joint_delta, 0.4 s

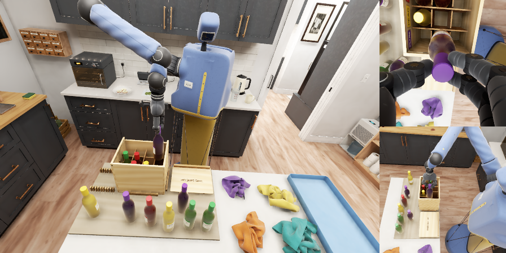R joints 130 26 -113 122 -68 29 -16, 606 -52 455, -2 -1 -100, -94 -34 3, 16, tips 0 -23 176, 15 16 178, -15 15 178. Torso joints 856. Base. Camera 1250 305 1016, -77 -22 -59, -34 94 9

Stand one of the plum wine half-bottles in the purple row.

R482497496510510474512485t500530486i500477489m500476489 T501 B500500500
